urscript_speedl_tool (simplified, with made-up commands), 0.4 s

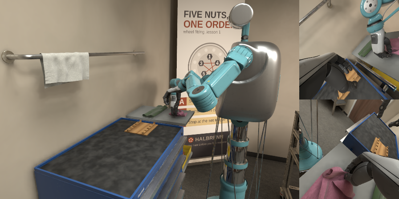R 187 450 1354, 15 94 31, -39 34 -85, 0, tips 15 45 121, 21 57 125, 4 55 124. L 132 326 1165, -14 98 11, 79 17 -59, 36, tips 15 -21 124, 21 -72 125, 4 -73 125. Base. Camera 1439, 0 24 97, 100 1 0

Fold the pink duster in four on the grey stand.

right: speedl(in_tool([0.001, 0.001, 0.001, 0.00, 0.00, 0.00]), a=5)
right: rq_move(213)
right: set_thumb([-0.007, -0.086, 0.029])
right: set_index([0.002, 0.059, 0.017])
right: set_middle([-0.001, 0.040, 0.009])
left: speedl(in_tool([0.000, 0.000, 0.000, 0.00, 0.00, 0.00]), a=5)
left: rq_move(159)
left: set_thumb([0.000, 0.000, 0.000])
left: set_index([0.000, 0.000, 0.000])
left: set_middle([0.000, 0.000, 0.000])
set_base([0.000, 0.000, 0.000])
